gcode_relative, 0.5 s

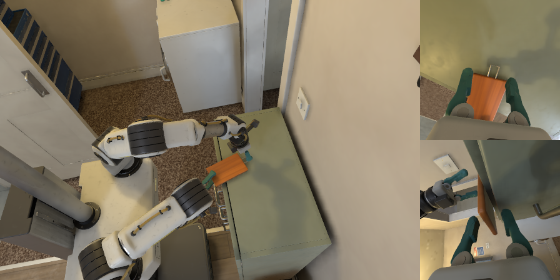R 359 126 4, 75 66 0, 0 0 -100, 40. L 498 186 59, 18 7 -98, 32 -95 0, 58. Camera 396 -335 950, -2 56 -83, 98 -14 -12

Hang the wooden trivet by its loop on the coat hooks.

T1 G91 G1 X5.1 Y5.2 Z-0.1 A0.1 B-0.1 C0.0 S0.0
T2 G91 G1 X-40.4 Y94.9 Z51.0 A4.7 B-10.6 C-0.3 S72.0
